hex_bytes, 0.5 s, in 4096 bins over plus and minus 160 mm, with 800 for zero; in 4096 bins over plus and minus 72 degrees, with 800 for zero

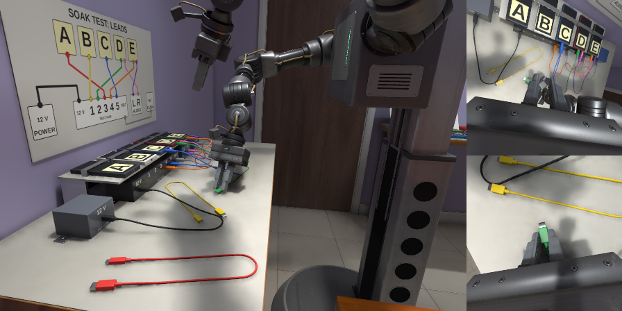R -31 304 705, -25 87 -43, -86 0 50, 15. L -83 18 662, -34 88 35, 16 -31 94, 17. Base. Camera 321, 0 29 96, 100 -2 0

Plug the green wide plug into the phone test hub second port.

97B8195527808018E0FFA800800800800800800D7B800800800
